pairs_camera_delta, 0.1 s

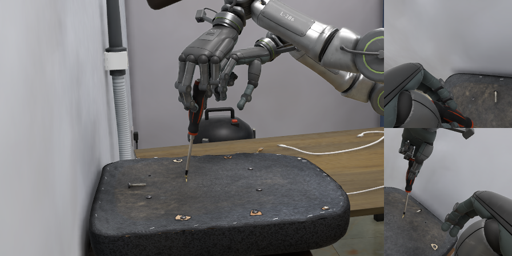R 97 -72 1563, -29 95 -15, -80 -32 -51, 44, tips 18 24 148, 28 86 149, 8 86 149, -12 48 79, -26 47 71. L 9 -53 1317, -5 98 20, 61 -12 78, 19, tips 16 -37 147, 28 -71 148, 8 -75 149, -12 -51 67, -26 -50 61. Camera 672, -4 -97 -23

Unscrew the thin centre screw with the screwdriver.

R: position x=+0 y=+0 z=+0 grip=+1 thumb thumb_x=+0 thumb_y=+0 thumb_z=+0 middle middle_x=+0 middle_y=+1 middle_z=-1 ring ring_x=+0 ring_y=+0 ring_z=-1 little little_x=+0 little_y=+0 little_z=+0 | L: position x=+4 y=+4 z=+6 rotation rx=-0.7 ry=-10.1 rz=-2.9 grip=-15 thumb thumb_x=+5 thumb_y=-26 thumb_z=-9 index index_x=-2 index_y=+9 index_z=-3 middle middle_x=-1 middle_y=+14 middle_z=-6 ring ring_x=+0 ring_y=+0 ring_z=+0 little little_x=+1 little_y=+0 little_z=+0
